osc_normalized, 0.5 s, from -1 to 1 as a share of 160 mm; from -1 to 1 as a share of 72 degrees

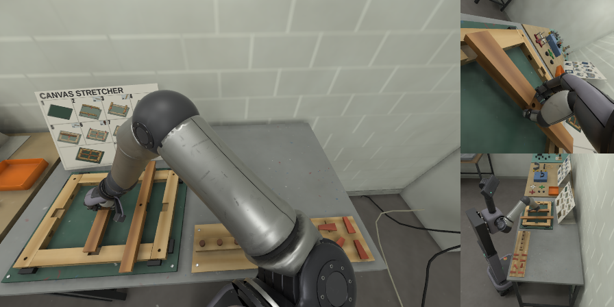R 565 58 45, 19 6 -98, 61 78 16, 24, tips 12 20 104, 17 56 105, 3 57 105, -11 57 103. Base. Head -43 48. Camera 109 -55 586, 49 -46 -74, -68 -73 0

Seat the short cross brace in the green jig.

[-0.011, 0.009, -0.035, -0.002, -0.002, -0.001, 0.80, 0.000, 0.000, 0.000, 0.000, 0.000, 0.000, 0.000, 0.000, 0.000, 0.000, 0.000, 0.000, 0.000, 0.000, 0.000, 0.000, 0.000]
